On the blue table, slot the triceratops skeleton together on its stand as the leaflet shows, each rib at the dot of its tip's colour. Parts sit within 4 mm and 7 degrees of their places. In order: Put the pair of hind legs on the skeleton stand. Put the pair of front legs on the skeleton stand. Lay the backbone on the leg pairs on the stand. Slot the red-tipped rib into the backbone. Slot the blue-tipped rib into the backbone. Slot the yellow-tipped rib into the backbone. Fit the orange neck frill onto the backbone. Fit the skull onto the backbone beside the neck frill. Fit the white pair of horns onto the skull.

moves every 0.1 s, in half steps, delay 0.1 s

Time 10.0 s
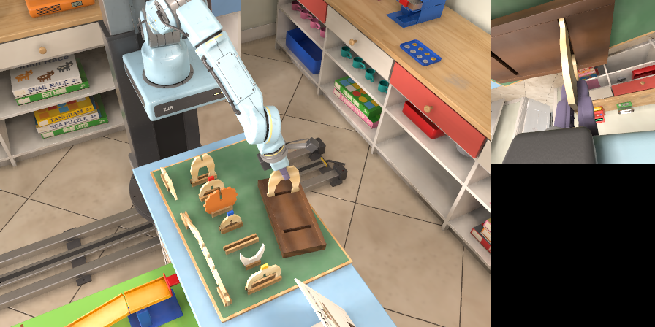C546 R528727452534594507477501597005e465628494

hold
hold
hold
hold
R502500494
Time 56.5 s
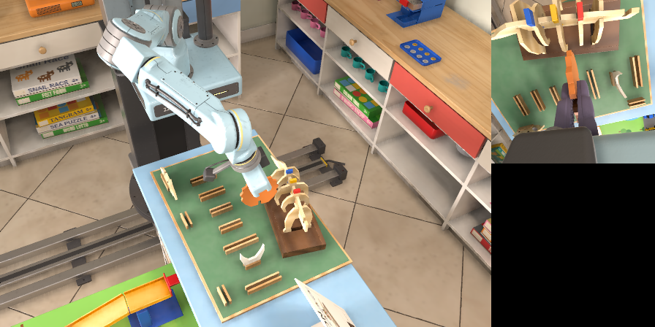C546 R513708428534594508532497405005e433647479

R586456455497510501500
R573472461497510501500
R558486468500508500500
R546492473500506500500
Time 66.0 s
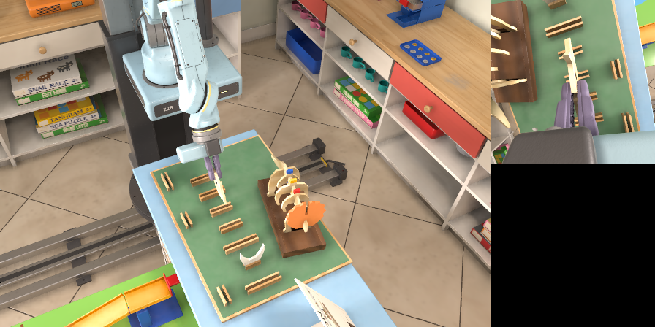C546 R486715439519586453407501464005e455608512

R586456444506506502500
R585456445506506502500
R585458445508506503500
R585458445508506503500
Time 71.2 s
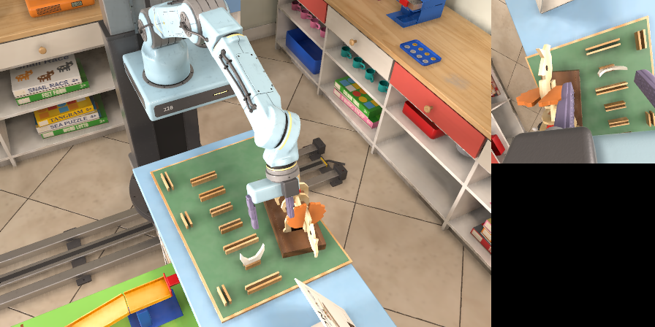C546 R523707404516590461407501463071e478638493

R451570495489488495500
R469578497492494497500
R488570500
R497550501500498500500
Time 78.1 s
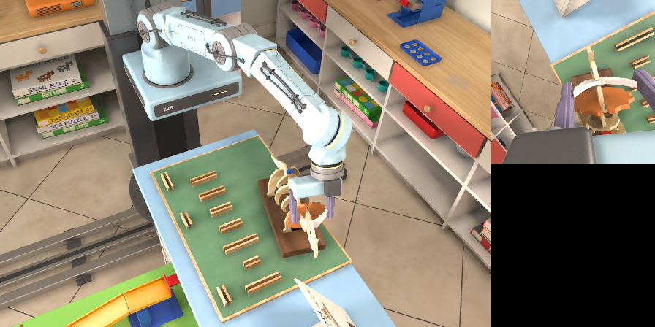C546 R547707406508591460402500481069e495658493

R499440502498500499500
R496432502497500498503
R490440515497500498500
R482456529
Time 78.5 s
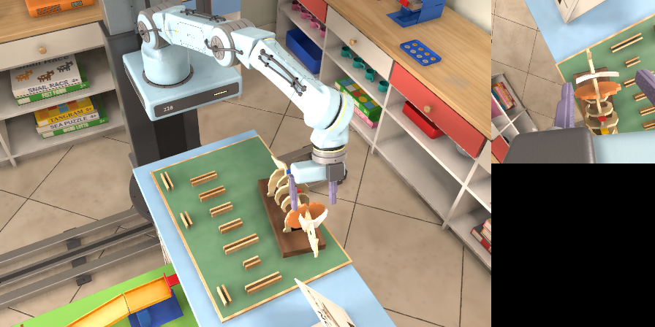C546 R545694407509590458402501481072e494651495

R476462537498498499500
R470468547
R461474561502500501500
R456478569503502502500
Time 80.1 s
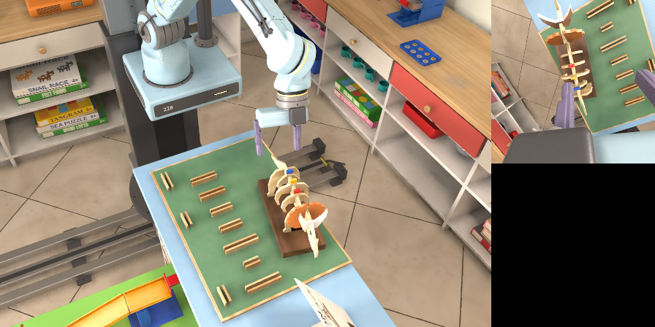C546 R528683433508591460402500481072e480613518

hold
hold
hold
hold
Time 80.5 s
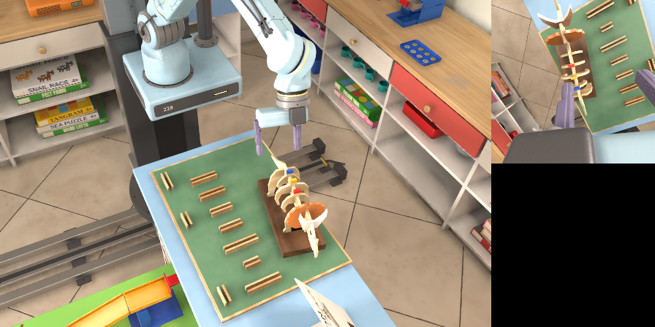C546 R528683433508591460402500481072e480613518

done
